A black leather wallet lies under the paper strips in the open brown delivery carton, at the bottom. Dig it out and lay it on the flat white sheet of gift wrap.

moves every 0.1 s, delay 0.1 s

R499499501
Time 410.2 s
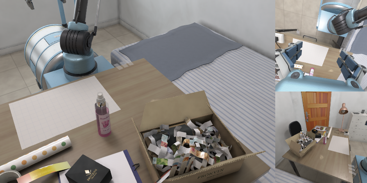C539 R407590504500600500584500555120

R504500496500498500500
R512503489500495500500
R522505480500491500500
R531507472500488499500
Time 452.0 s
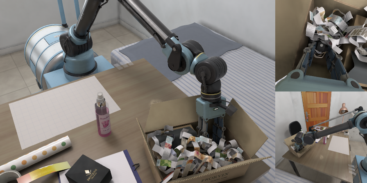C539 R563665386512591460405500470042

hold
R500499500
hold
hold
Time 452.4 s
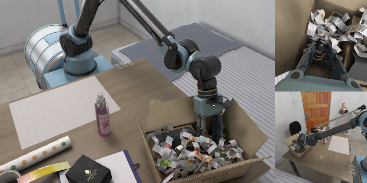C539 R563665387513589457405500470042

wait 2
R499492501499501500500
R498487501499502500500
R500485497499502500500
R502489492
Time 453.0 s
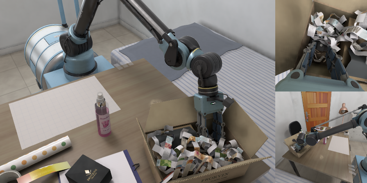C539 R563661386512589456404499472042

R503496488
R503503488
R502509492
R501511497
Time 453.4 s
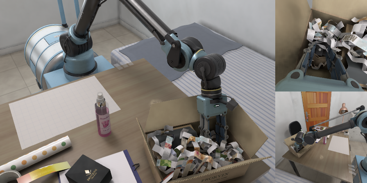C539 R564662381512589456404499472042

R500508501
R499504504
R498503507
R498504508
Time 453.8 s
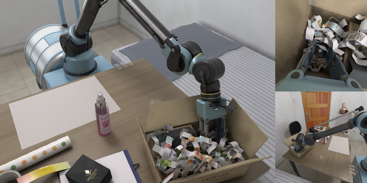C539 R564665382512589456404500472042

R498504506
hold
hold
R500504500
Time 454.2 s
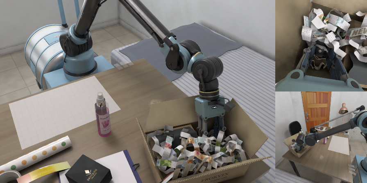C539 R563665384512589456404500472042

hold
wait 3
R500500500
R499496501501500500500
R499497503
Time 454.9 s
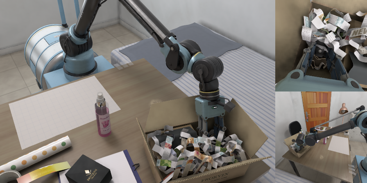C539 R563665384512589456404499472042

R498499504501500500500
R499501505
R498501504501500501496
R499502503
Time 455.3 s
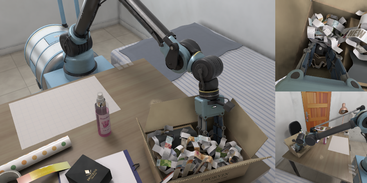C539 R563665385512590457404500472042

R499503501
hold
R500501500
R500500500500500500492
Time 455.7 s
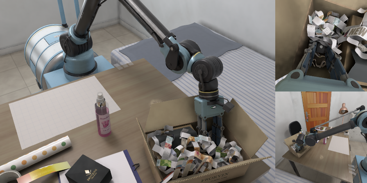C539 R563666386512590458404499472038

hold
hold
hold
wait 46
R499498501500500500495
